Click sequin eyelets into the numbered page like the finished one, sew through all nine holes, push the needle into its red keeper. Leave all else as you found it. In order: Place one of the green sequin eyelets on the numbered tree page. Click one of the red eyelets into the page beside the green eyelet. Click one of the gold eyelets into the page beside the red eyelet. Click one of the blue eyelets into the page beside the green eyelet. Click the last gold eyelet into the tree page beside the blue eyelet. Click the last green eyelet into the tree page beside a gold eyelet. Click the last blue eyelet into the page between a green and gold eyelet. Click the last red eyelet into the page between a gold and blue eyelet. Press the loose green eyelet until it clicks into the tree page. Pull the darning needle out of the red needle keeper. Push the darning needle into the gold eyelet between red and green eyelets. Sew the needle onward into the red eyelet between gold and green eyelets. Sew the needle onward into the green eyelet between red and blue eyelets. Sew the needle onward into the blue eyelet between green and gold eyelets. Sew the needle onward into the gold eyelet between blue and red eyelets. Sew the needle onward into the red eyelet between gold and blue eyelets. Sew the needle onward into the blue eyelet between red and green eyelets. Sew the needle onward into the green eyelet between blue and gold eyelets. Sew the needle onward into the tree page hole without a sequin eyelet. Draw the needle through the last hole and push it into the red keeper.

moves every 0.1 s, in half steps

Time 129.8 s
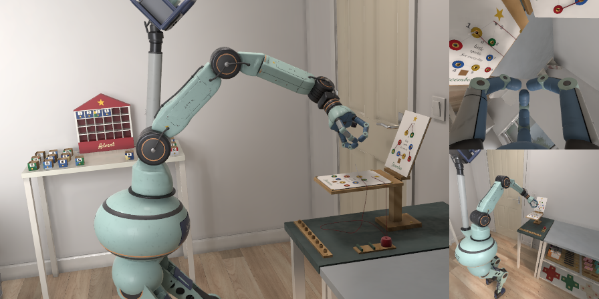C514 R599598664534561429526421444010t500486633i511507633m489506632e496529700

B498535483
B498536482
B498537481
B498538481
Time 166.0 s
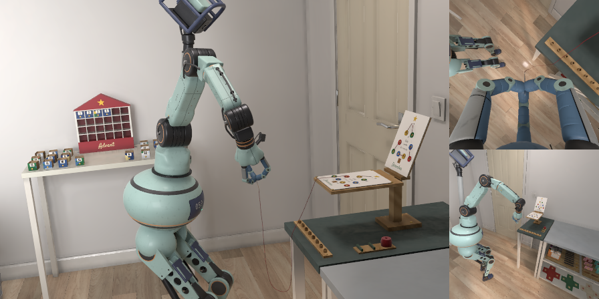C514 R516627675516593533537525410000t500494632i507504633m494502633e473529724

R541496501482538531500
R545492499480540527500
R550488500476542522500
R554484501475544518500
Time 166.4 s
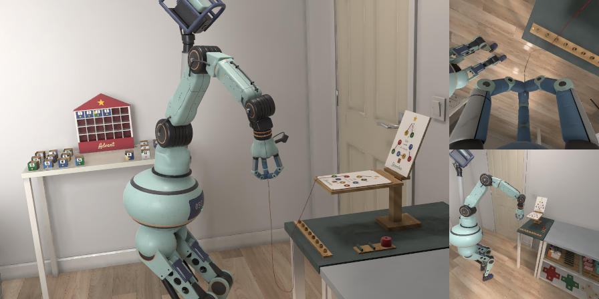C514 R525625674506599516508516402000t500494632i507504633m494502633e478528731

R557478501473544511500
R560476500472542505500
R537486502483526502500
hold
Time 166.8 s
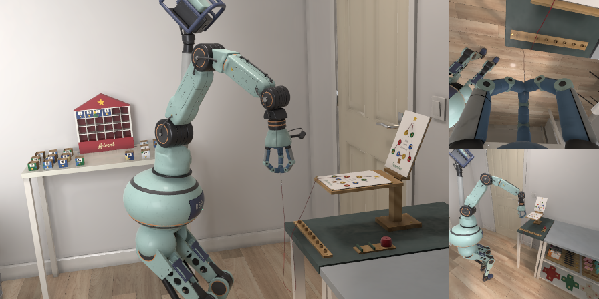C514 R537621674502600497479498402000t500494632i507504633m494502633e481526737

R498500499
R498500499
hold
hold
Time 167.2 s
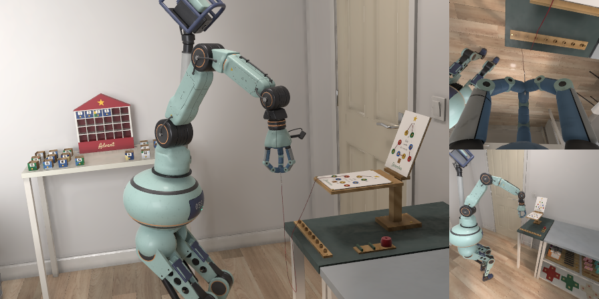C514 R536621674503600497479498402000t500494632i507504633m494502633e481526737

hold
hold
R531486503487518497500
R566470505477536494500
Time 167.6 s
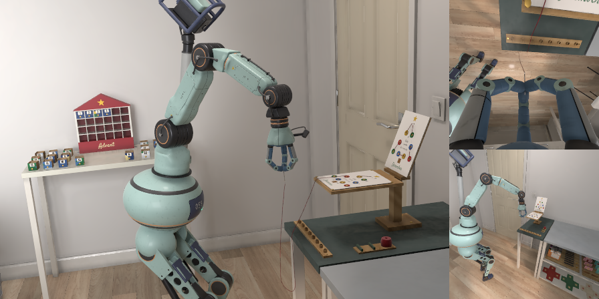C514 R541619674504599491470492405000t500494632i507504633m494502633e482526738

R583464512473542488500
R589462515473542483500
R600466521477536478500
R607474525481530479500
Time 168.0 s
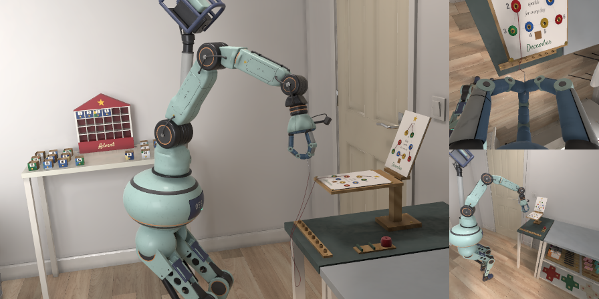C514 R563611678511595471442483420000t500494632i507504633m494502633e486526744

R598498520490518487500
R585516517
R562520513
R536514510
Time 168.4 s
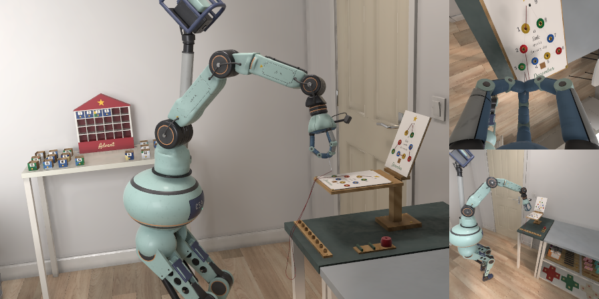C514 R579614682513594468437483424000t500494632i507504633m494502633e497533744

R516506506
R504502501
hold
hold
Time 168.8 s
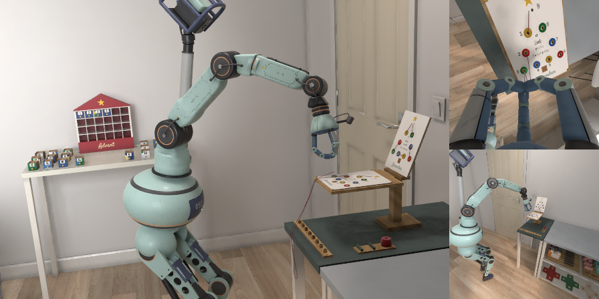C514 R580614682513594468437483424000t500494632i507504633m494502633e498535744

hold
hold
hold
hold
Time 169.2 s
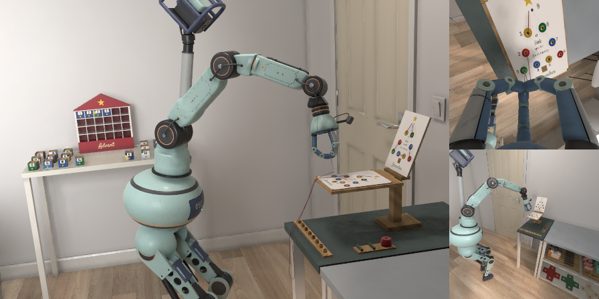C514 R580614682513594468437483424000t500494632i507504633m494502633e498535744

hold
hold
hold
hold
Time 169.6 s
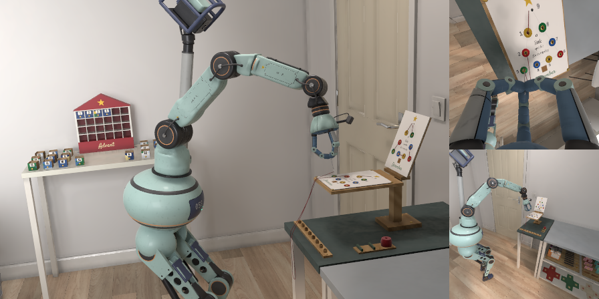C514 R580614682513594468437483424000t500494632i507504633m494502633e498535744

hold
hold
hold
hold
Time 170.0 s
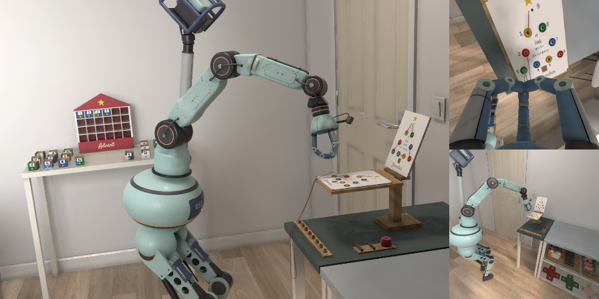C514 R580614682513594468437483424000t500494632i507504633m494502633e498535744

hold
hold
hold
hold
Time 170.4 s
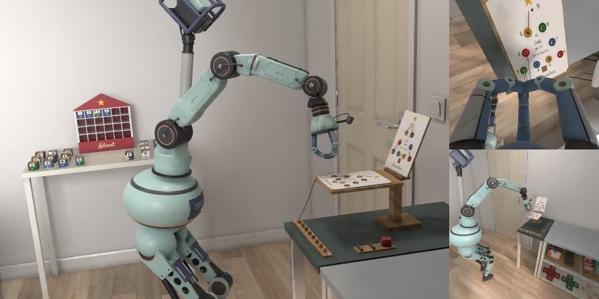C514 R580614682513594468437483424000t500494632i507504633m494502633e498535744

hold
hold
hold
hold
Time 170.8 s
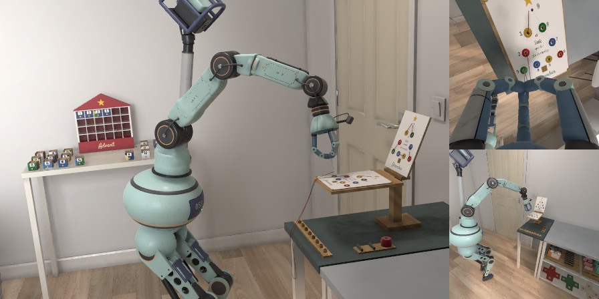C514 R580614682513594468437483424000t500494632i507504633m494502633e498535744

hold
hold
hold
hold
